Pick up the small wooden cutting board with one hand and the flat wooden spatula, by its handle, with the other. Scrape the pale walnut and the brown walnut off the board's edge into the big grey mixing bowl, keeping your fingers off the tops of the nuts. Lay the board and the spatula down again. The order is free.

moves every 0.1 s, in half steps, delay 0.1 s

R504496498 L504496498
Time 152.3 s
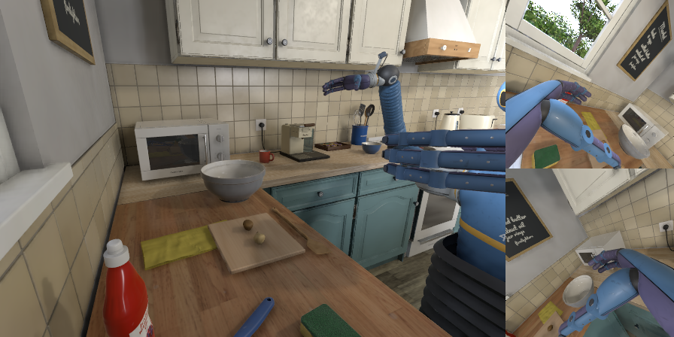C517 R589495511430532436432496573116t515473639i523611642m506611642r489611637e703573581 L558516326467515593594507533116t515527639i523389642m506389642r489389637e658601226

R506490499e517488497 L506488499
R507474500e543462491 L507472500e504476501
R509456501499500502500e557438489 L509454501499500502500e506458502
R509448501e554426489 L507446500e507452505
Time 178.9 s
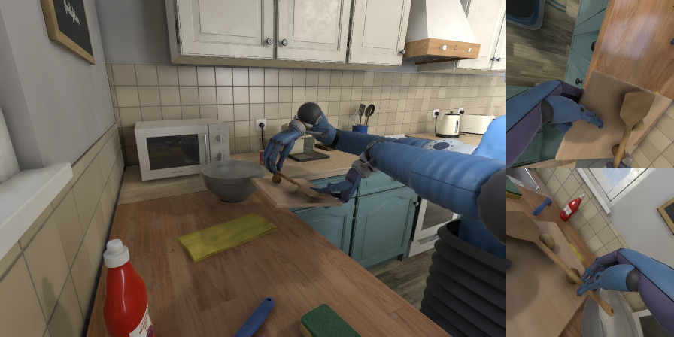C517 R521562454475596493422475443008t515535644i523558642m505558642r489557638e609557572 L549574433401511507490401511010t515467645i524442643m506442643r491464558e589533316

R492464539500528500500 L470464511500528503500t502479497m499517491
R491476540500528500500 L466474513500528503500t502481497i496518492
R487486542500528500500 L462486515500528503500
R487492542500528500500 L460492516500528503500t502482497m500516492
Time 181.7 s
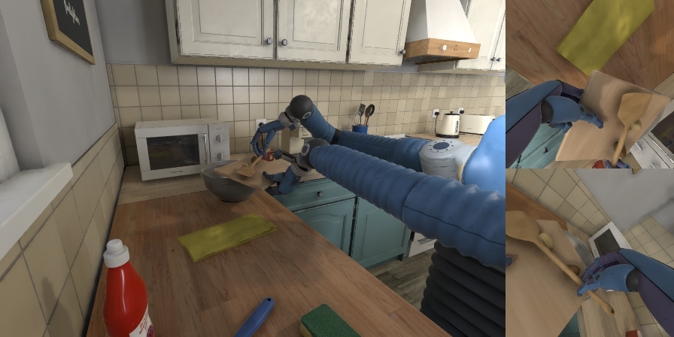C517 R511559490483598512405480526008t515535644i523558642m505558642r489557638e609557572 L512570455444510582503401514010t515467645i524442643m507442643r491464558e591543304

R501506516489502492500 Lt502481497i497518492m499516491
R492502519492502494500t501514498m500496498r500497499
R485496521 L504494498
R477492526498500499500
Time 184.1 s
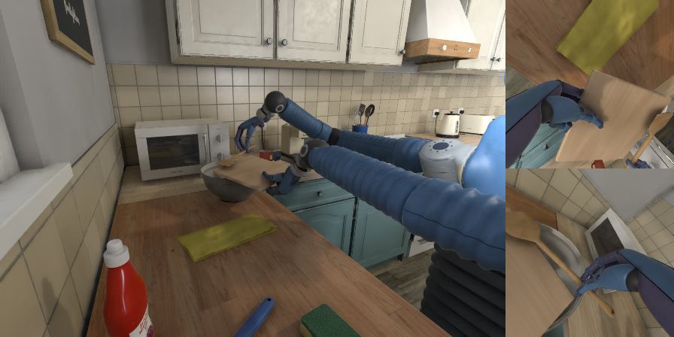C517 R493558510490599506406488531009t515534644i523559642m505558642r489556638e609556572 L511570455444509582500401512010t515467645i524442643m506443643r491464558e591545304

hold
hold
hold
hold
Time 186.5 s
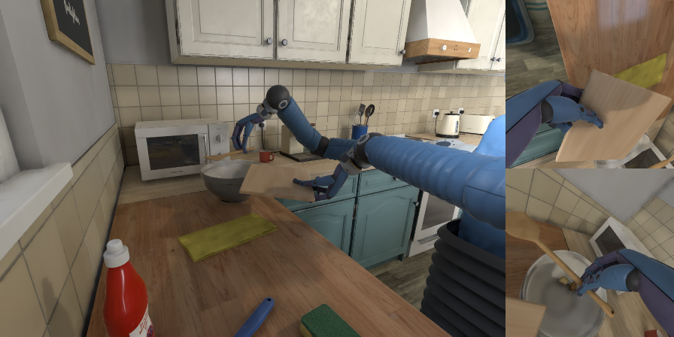C517 R491552481484599495410487542009t515534644i523559642m505558642r489556638e589565558 L537568428412514544489401510010t515467645i524442643m506443643r491464558e598532290

R498496398487512505500 L561528448500470497500
R498496398488512506500 L557538450500472497500
R498498398488510506500 L556548451501472498500e497516500
R498500401488510506500 L555554453501474498500
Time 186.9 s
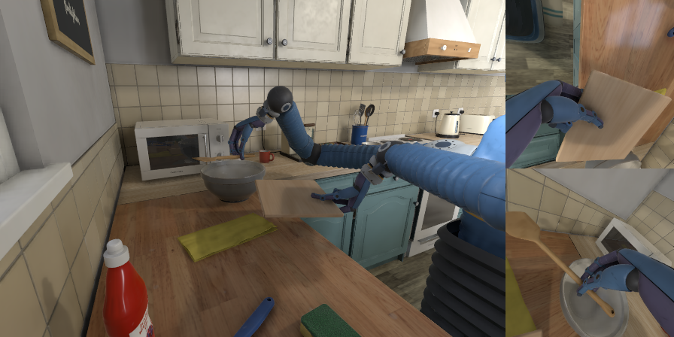C517 R489552460479597488414488550009t515534644i523559642m505558642r489556638e575571545 L549576416405517525484402508010t515467645i524442643m506443643r491464558e599533288

R499504404489510505500e453516435 L557556454498476499500
R497514403493510503500e459496444 L554558455498476499500
R494522403497508500500t499514499i499492497e460490443 L553556456498476499500
R493532405500508500500e461484441 L546550462501480498500
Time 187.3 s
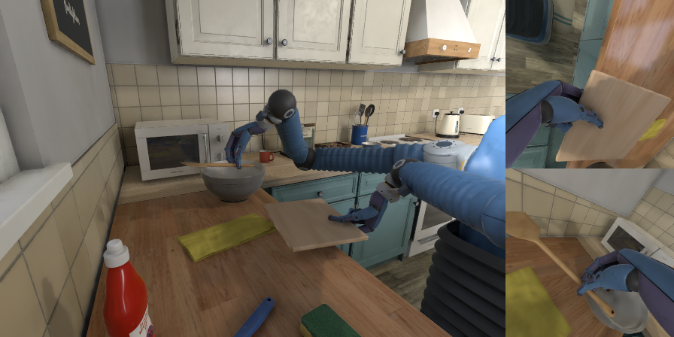C517 R487555440476596483419489557009t515534644i523559642m505558642r489556638e564573531 L559589405402519508481402505010t515467645i524442643m506443643r491464558e598537287

R492542407502508497500e465476446 L539546469500484500500
R490546410506508495500e466462447 L525538478500488500500
R490550410507506493500e467452443 L514530490498494499500t501486498i497514494m499512494
R490554410509506494500e468448438 L508520496t500495499i499505498m500504498
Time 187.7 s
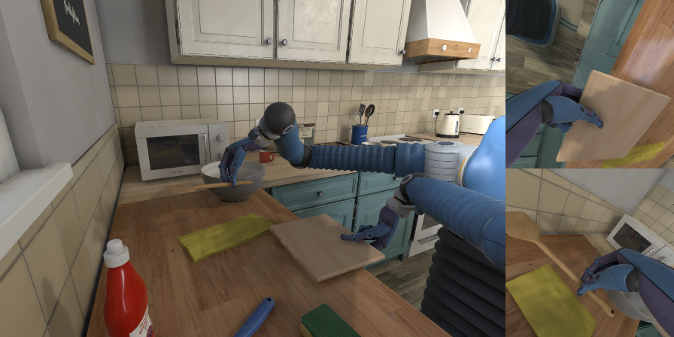C517 R484565420478597488422490561008t514535644i522558642m505558642r489556638e556567519 L566599399402521497479402503010t515467645i524442643m506443643r491464558e597544287

R489554412509506494500e468444431 L504512498t500501500i500499500m501500500
R490554410507506493500e470442428 L503506500m500500499
R490552410507508493500e471438419 L503502500499500502500i500499500m500499500
R489552412509508494500e475438414 Lt500498500
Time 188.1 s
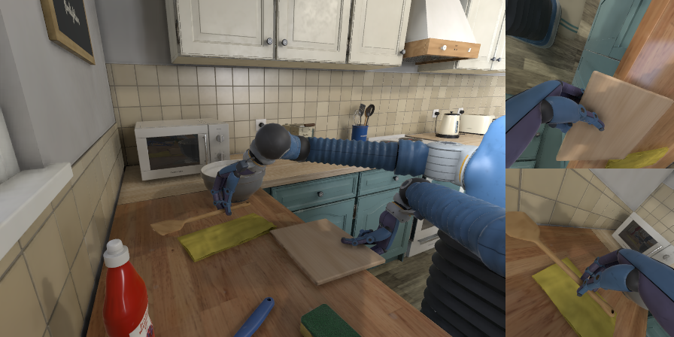C517 R481578402483598495424490564008t514535644i522558642m505558642r489556638e549554506 L566601399402521497479402504016t515472645i524441643m507442643r491464558e597546287

R489554412509506494500e476446402 L504500501t500499500i500497500m500497500
R488552416509506494500e479454400 L514498512502500497500t500505500i500494499m500494499r500502503
R491550423507506493500e483472405 L528498527505500493500t500508500i500495499r500502506
R494538442505504496500e488490426 L542494541504500491500t500507500i500498500m500498500r500502507
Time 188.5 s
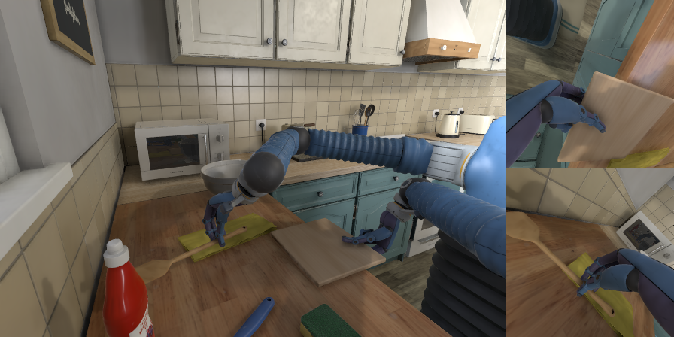C517 R478590385488599503427489568008t514535644i522558642m505558642r489556638e544542487 L568602400403522497477403503025t515477645i524436643m507437642r491465560e596546288

R499532463504502498500 L550496550505500489500r500501507
R501526484 L551496553505500489500t500501500i500501500r500502506
R503526492t500511499i499494498m500497499 L547504548505500489500
R501514498t500504500i500498500m500499500r500499500 L528514529503500492500r500501502
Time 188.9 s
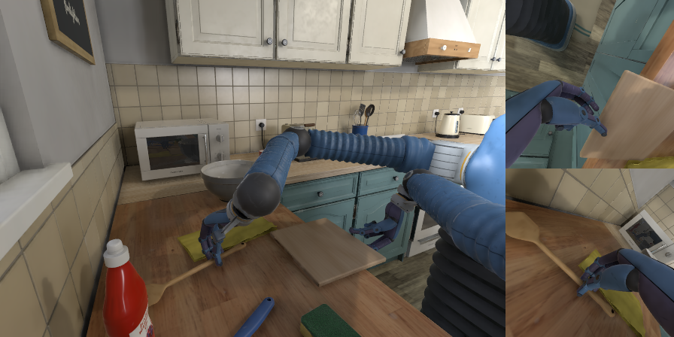C517 R477598378490599505428489569008t514535644i522558642m505558642r489556638e542542476 L578602410405530498470405500031t515482645i524436643m507436642r491468569e592548298

R502504497t500499500i500501500m500501500r500501500 L510522510
L489518495501500498500
Rt500499500i500501499r500501500 L474508484
Ri500501500m500501500r500502500 L463502479r500500501e511498464
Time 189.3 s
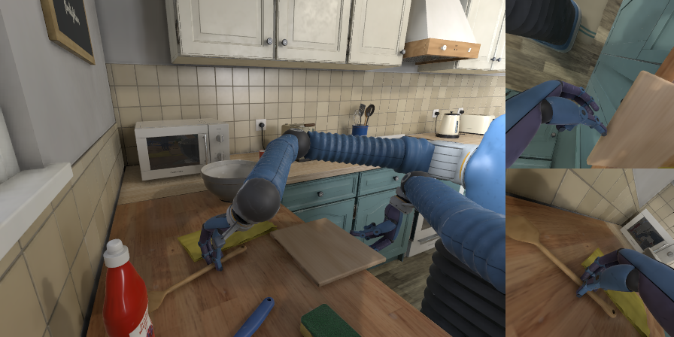C517 R477600378490599505428489568012t514533644i522560642m505559642r489557638e541543475 L578606412406533498467406499031t515481645i524436643m507436642r491468570e591553301

R503494500t500497501i500503500m500503500r500503500 L459500479
R501488498t500491500i500506500m500507500r500506500 L459498479t501499500
R501474498t500488500i500506500r500506500e501490496 L459494479t501499500
R500462503502500501500i500503500m501503500e502478497 L459496479t501500499
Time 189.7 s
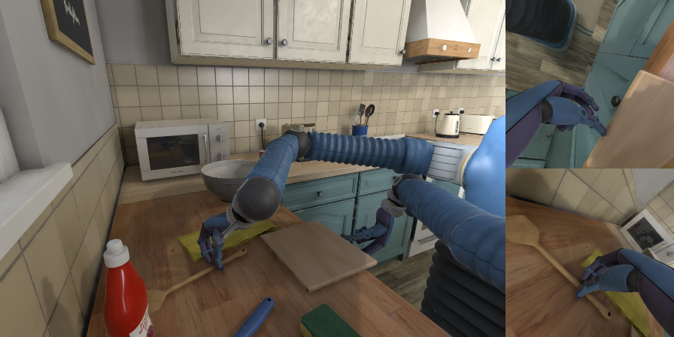C517 R477598378490599505428489568023t514527645i522565642m505564642r489562638e541544476 L569607408406533498467406499030t514481645i524436643m507436642r491468571e593552295

R496454509502500504500t500495500m501499500 L462498481
R483462525507496507500i500498500 L473498486
R470474540511492512500m500499500 L487496491t500502500i500499500m500499500
R461488553516490516500i501498500 L518492503t500507500i500496500m500495500
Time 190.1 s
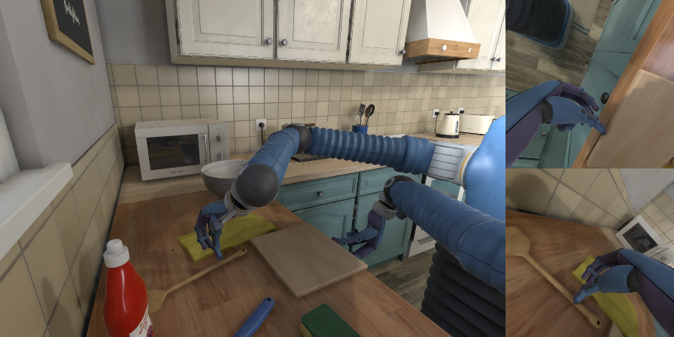C517 R474591382486599508427484567030t514519645i522566642m506564642r489565638e542539477 L562607405406533498467406499029t515480644i524436643m507436642r491468571e595552291

R456496559518490520500e505496531 L546484508t500511499i500492500m500492500
R454500563520488521500e508494535 L563470498t500512499i500490500m500490500e500484503
R454500563518488520500e506498533 L564456481t500511499i500490500m500490500
R458498556516490519500e506502533 L557448471t500510499i500490500m500490500
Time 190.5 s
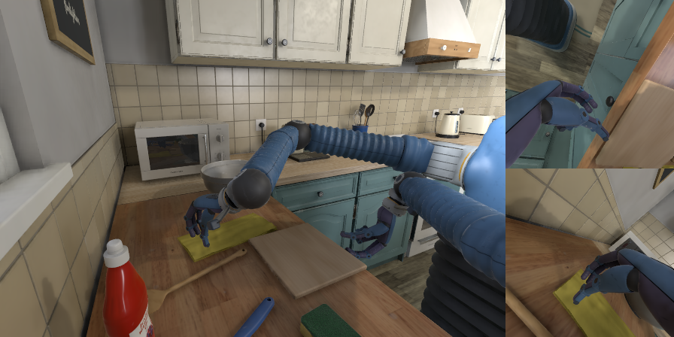C517 R464591395472594519425467557030t514519645i523564642m506564642r489565638e544537484 L571603405406533498467406499051t515492644i524426643m507426642r491468571e595550291

R465500546513492516500e503504527 L548454470500500500500t500508499i500492500m500491500
R474500533511494512500e506502516 L533466477
R485498521507496507500 L522478486
L512490494
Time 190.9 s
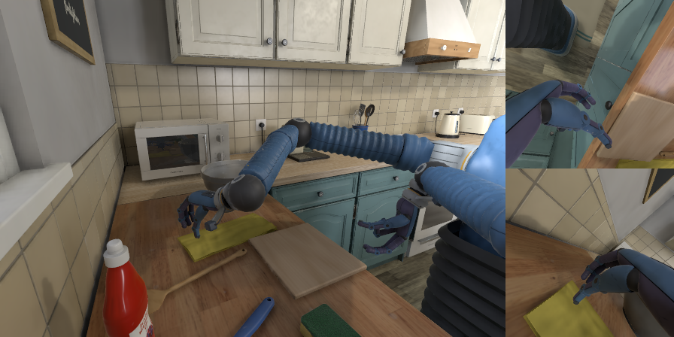C517 R456591405462589526426454550030t514519645i523564642m506564642r489565638e546536491 L579595399406533499467406499070t515501643i524417643m507416642r491468571e597544286

R500494503
hold
hold
hold
R501502498
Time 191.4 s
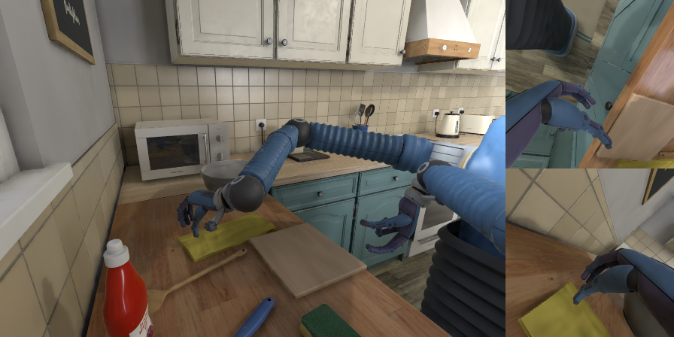C517 R456591406462589526426454549030t514519645i523564642m506564642r489565638e546536492 L580594399406533498467406499070t515501643i524417643m507416642r491468571e598544286

R501510498
R503518500
R503522500
R501518498
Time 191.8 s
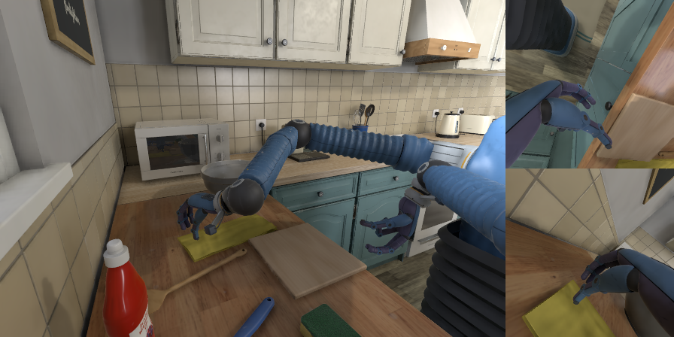C517 R455594405462589526426454549030t514519645i523564642m506564642r489565638e545537491 L580594399406533498467406499070t515501643i524417643m507416642r491468571e598544286

R500512497
R492504494
R480500491e495502479 L504496498
R465498488t501499500
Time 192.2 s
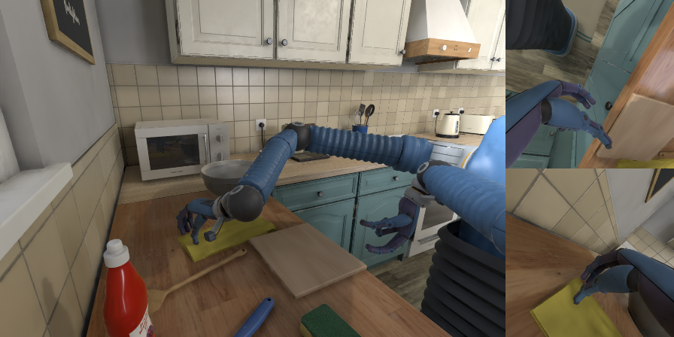C517 R454597405462589526426454549029t514520645i523564642m506564642r489565638e545539489 L580594399406533498467406499070t515501643i524417643m507416642r491468571e598544286

R457498485
R454498482t502498500
R453498484
R453498484e491512457
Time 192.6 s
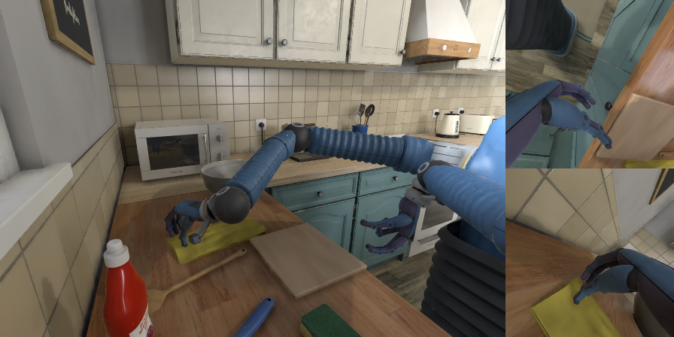C517 R446597402462589526426454549029t514520644i523564642m506564642r489565638e543540485 L580594399406533498467406499070t515501643i524417643m507416642r491468571e598544286

R451498483e492510455
R452498481e491510450
R454500482e491514450
R460498484
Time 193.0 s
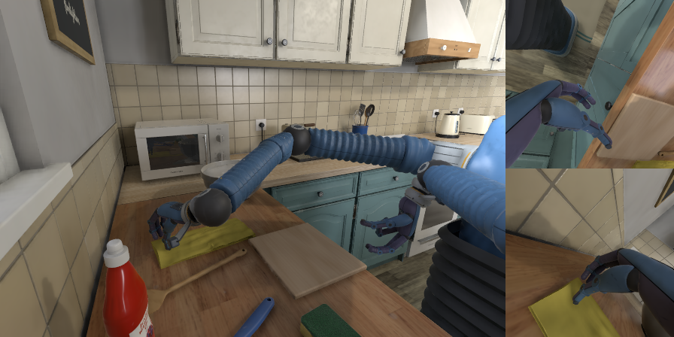C517 R436597399462589526426454549030t515519644i523564642m506564642r489565638e542541476 L580594399406533498467406499070t515501643i524417643m507416642r491468571e598544286

R465498488
R479496492
R491490496t501496500i500502500m500502500r500502500
R502472501t501492499i500505500m500505500r500505500
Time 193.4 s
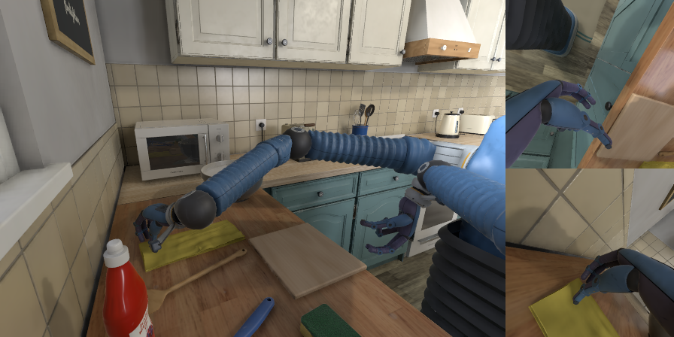C517 R428597397462589526426454549030t515519644i523564642m506564642r489565638e541542470 L580594399406533498467406499070t515501643i524417643m507416642r491468571e598544286

R508450503t501487499i500508500m500508500r500508500 L503496500
R518432510500500503500t500489499i500510500m500510500r500510500e505474513
R526426518t499491499i500510500m500510500r500510500e507466525
R537426531e512466542
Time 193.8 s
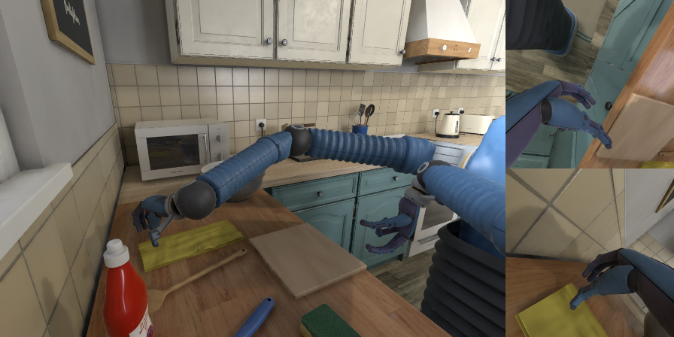C517 R429589398461588526426453549050t516508644i523573642m506573642r489574638e541538472 L580594399406533498467406499070t515501643i524417643m507416642r491468571e598543286

R545430541502500501500e514470554
R552426551e517468563
R560428557503500502500e521472571
R562428561e523476572
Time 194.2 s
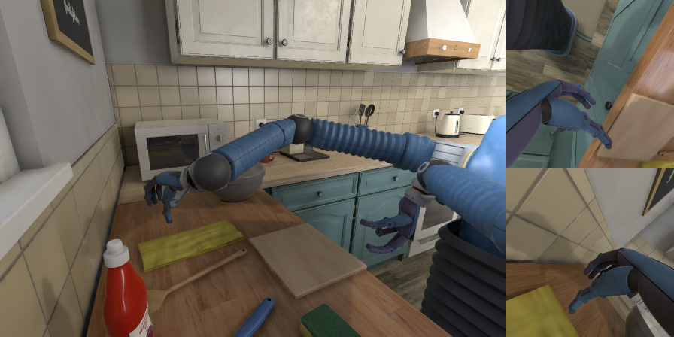C517 R438575406460588527427452548061t515503643i524579642m506579642r489580638e545530485 L580594399406533498467406499070t515501643i524417643m507416642r491468571e598543286

R564426562502500501500e526476572
R564426562500502503500e530474572
R564428562e532474569
R564428562503500502500
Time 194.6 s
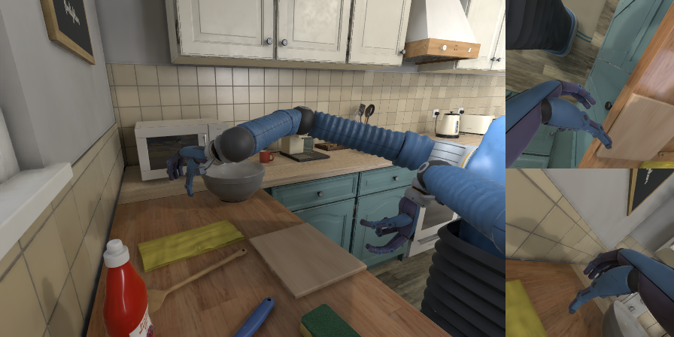C517 R450560419458586527428450548061t515503643i523579642m506579642r489580638e552524501 L580594399406533498467406499070t515501643i524417643m507416642r491468571e598543286

R562428561
R557434555502500501500
R548444546e527490546
R536460532502502501500e519488528
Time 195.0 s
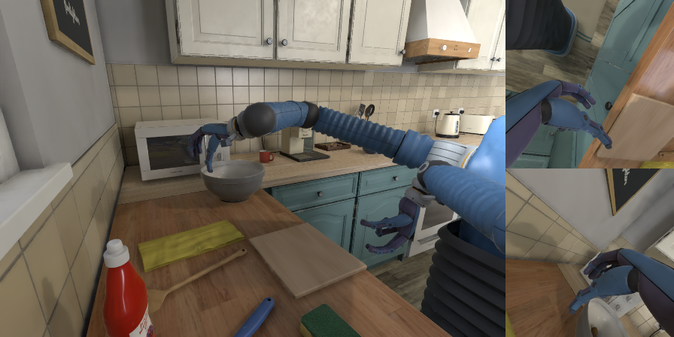C517 R463546431456585528429448547061t515503643i523579642m506579642r489580638e560520516 L580594399406533498467406499070t515501643i524417643m507416642r491468571e598544286

R523472519e510498517
R513486506e503502507
hold
hold
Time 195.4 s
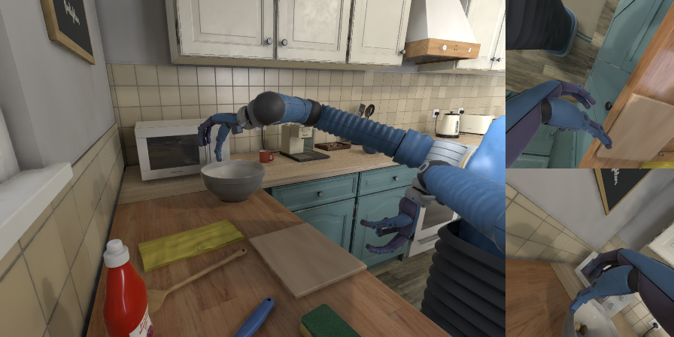C517 R468541436456585529429447547061t515503643i523579642m506579642r489580638e563518521 L580594399406533498467406499070t515501643i524417643m507416642r491468571e598544286

hold
hold
hold
hold
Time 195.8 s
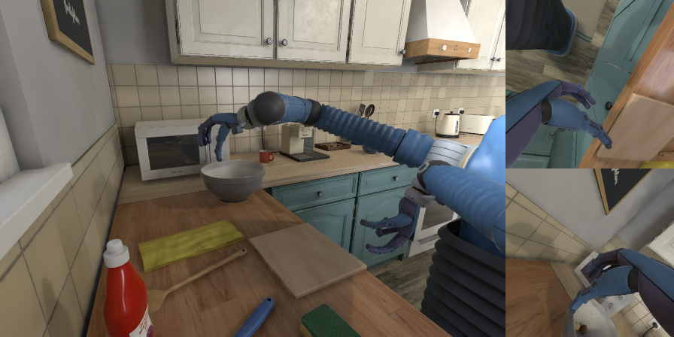C517 R468541437456585529429447547061t515503643i523579642m506579642r489580638e563518521 L580594399406533498467406499070t515501643i524417643m507416642r491468571e598544286

hold
R503496500
hold
hold
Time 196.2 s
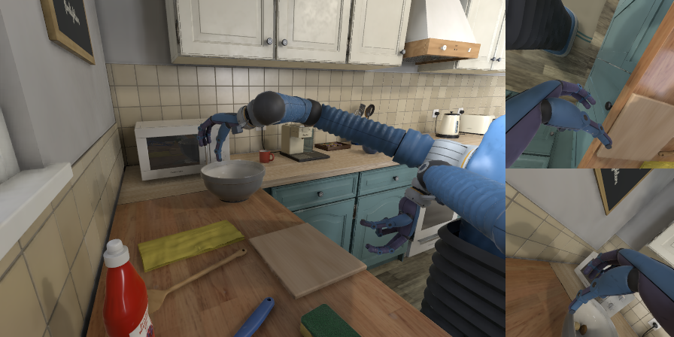C517 R468541436456585529429447547061t515503643i523579642m506579642r489580638e563518521 L580594399406533498467406499070t515501643i524417643m507416642r491468571e598543286

done
